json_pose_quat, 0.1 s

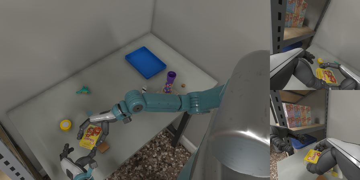R 488 -15 92, -2 70 -72, 99 12 9, 55, tips 17 23 124, 22 97 125, 3 88 128. L 487 46 141, 15 -88 -45, -94 -27 21, 80, tips 16 -3 124, 21 -106 124, 4 -91 125. Base. Camera 215 302 940, 22 -57 -79, -90 -43 6
{"right": {"position": [0.488, -0.015, 0.092], "rotation": [0.254, -0.602, -0.703, -0.279], "gripper": 0.055, "thumb": [0.017, 0.023, 0.124], "index": [0.022, 0.097, 0.125], "middle": [0.003, 0.088, 0.128]}, "left": {"position": [0.487, 0.046, 0.141], "rotation": [0.382, 0.713, -0.468, 0.357], "gripper": 0.080, "thumb": [0.016, -0.003, 0.124], "index": [0.021, -0.106, 0.124], "middle": [0.004, -0.091, 0.125]}, "base": [0.000, 0.000, 0.000]}

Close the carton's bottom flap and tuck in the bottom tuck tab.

{"right": {"position": [0.472, -0.024, 0.069], "rotation": [0.214, -0.635, -0.688, -0.280], "gripper": 0.040, "thumb": [0.017, 0.040, 0.119], "middle": [0.005, 0.068, 0.125]}, "left": {"position": [0.484, 0.038, 0.129], "rotation": [0.347, 0.703, -0.522, 0.335], "thumb": [0.016, -0.003, 0.125]}}
